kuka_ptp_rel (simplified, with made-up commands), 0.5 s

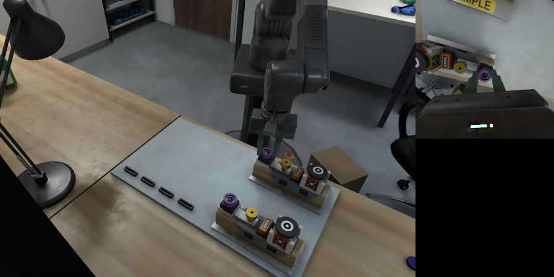R joints -12 47 86 0 47 12, 573 38 861, 0 0 -100, -1 -100 0, 30. Torso joints 453. Base. Camera 1187 1 1425, -73 -15 -66, -22 98 2

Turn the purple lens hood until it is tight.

PTP_REL {A1 -0.08, A2 0.22, A3 -0.17, A4 0.03, A5 0.08, A6 5.12}
GRIP(19.6)
